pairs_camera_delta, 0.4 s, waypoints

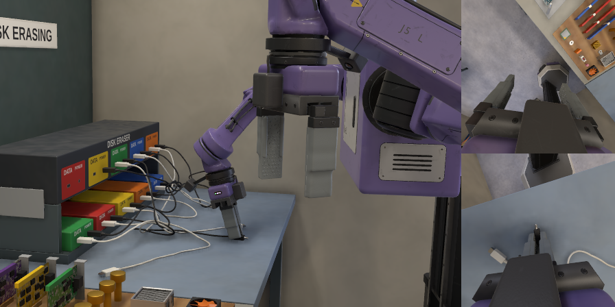R 11 188 1464, 25 97 8, -27 15 -95, 11. L 69 25 687, -2 99 16, -42 -15 89, 94. Base. Camera 1292, 2 -99 -16

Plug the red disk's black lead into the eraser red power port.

R: position x=-3 y=-99 z=-18 rotation rx=-0.2 ry=+4.0 rz=+1.0 grip=-11 | L: position x=+0 y=+0 z=+0 | base forward=+0 left=+0 turn_left=+0.0
